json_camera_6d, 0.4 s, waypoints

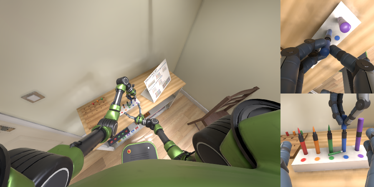R -74 145 867, -59 -68 44, 81 -50 32, 126, tips 0 -75 145, 12 74 147, -12 74 147. L -90 45 910, -9 50 86, 94 32 -9, 1, tips 0 10 144, 12 -10 146, -12 -6 145. Base. Camera 939, 0 -54 -84
{"right": {"position": [-0.074, 0.145, 0.867], "rotation": [0.001, -0.542, -0.841, 0.805, -0.498, 0.322], "gripper": 0.126, "thumb": [0.000, -0.075, 0.145], "index": [0.012, 0.074, 0.147], "middle": [-0.012, 0.074, 0.147]}, "left": {"position": [-0.090, 0.045, 0.910], "rotation": [0.325, -0.803, 0.500, 0.941, 0.325, -0.091], "gripper": 0.001, "thumb": [0.000, 0.010, 0.144], "index": [0.012, -0.010, 0.146], "middle": [-0.012, -0.006, 0.145]}, "base": [0.000, 0.000, 0.000]}

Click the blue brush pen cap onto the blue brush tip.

{"right": {"position": [-0.073, 0.145, 0.867], "rotation": [0.002, -0.541, -0.841, 0.805, -0.498, 0.322], "gripper": 0.126, "thumb": [0.000, -0.075, 0.145], "index": [0.012, 0.074, 0.147], "middle": [-0.012, 0.074, 0.147]}, "left": {"position": [-0.090, 0.053, 0.922], "rotation": [0.326, -0.803, 0.498, 0.941, 0.325, -0.092], "gripper": 0.000, "thumb": [0.000, -0.006, 0.136], "index": [0.012, 0.008, 0.137], "middle": [-0.012, 0.000, 0.143]}, "base": [0.000, 0.000, 0.000]}
